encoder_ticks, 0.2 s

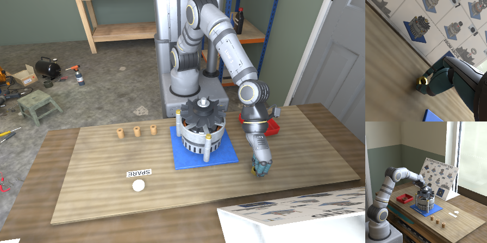R joints -12 29 4 91 -28 27 39, 591 125 25, 0 0 -100, 100 -4 0, 10, tips 13 23 104, 13 55 105, 5 37 60. Torso joints 404. Base. Camera 913 -127 527, -74 10 -67, 14 99 -1
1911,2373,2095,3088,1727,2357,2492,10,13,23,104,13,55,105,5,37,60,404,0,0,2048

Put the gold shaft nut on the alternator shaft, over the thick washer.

1913,2368,2099,3084,1731,2365,2487,0,14,37,100,15,42,101,5,37,58,404,0,0,2048
